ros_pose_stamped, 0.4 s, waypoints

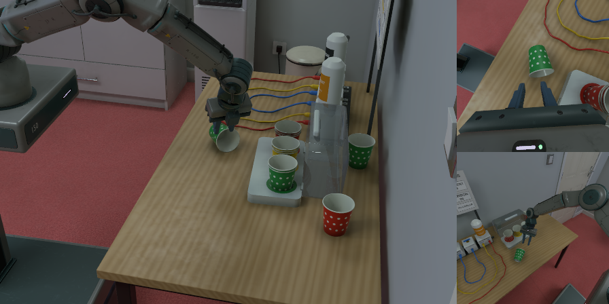R 633 97 104, -20 41 -89, 87 48 3, 32. Base. Camera 857 -1207 856, -13 84 -53, 99 17 2
pose: {position: {x: 0.6329, y: 0.0968, z: 0.1045}, orientation: {x: -0.490, y: -0.839, z: -0.133, w: 0.196}}
gripper: {position: 0.0320}
base: {forward: 0.0000, left: 0.0000, turn_left: 0.000}

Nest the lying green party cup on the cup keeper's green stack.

pose: {position: {x: 0.6337, y: 0.0764, z: 0.0943}, orientation: {x: -0.480, y: -0.802, z: -0.196, w: 0.298}}
gripper: {position: 0.0229}
